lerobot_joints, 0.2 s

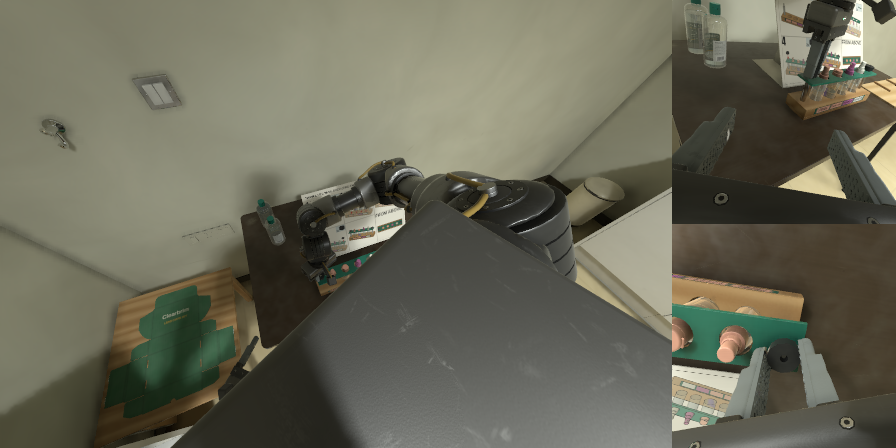R joints 48 36 -87 104 -74 -37 152, 367 -232 110, 0 0 -100, 1 100 0, 26. L joints 7 36 -82 100 18 7 -161, 295 23 147, 47 -86 -22, -88 -48 0, 83. Torso joints 928. Base. Head -44 54. Camera 103 -51 864, 42 -41 -81, -70 -72 0
{"right_j1.pos": 48.5, "right_j2.pos": 35.9, "right_j3.pos": -87.3, "right_j4.pos": 103.7, "right_j5.pos": -74.2, "right_j6.pos": -37.1, "right_j7.pos": 152.4, "right_grip.pos": 24, "left_j1.pos": 6.9, "left_j2.pos": 36.1, "left_j3.pos": -82.1, "left_j4.pos": 100.3, "left_j5.pos": 18.4, "left_j6.pos": 6.7, "left_j7.pos": -160.7, "left_grip.pos": 75, "t1.pos": 927.8, "forward.pos": 0.0, "left.pos": 0.0, "turn_left.pos": 0.0, "pan.pos": -44.1, "tilt.pos": 54.4}

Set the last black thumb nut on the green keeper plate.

{"right_j1.pos": 48.3, "right_j2.pos": 35.9, "right_j3.pos": -87.1, "right_j4.pos": 103.8, "right_j5.pos": -74.3, "right_j6.pos": -37.2, "right_j7.pos": 153.5, "right_grip.pos": 15, "left_j1.pos": 6.9, "left_j2.pos": 36.1, "left_j3.pos": -82.1, "left_j4.pos": 100.2, "left_j5.pos": 18.4, "left_j6.pos": 6.8, "left_j7.pos": -160.7, "left_grip.pos": 75, "t1.pos": 927.8, "forward.pos": -0.1, "left.pos": 0.0, "turn_left.pos": 0.0, "pan.pos": -44.0, "tilt.pos": 54.4}
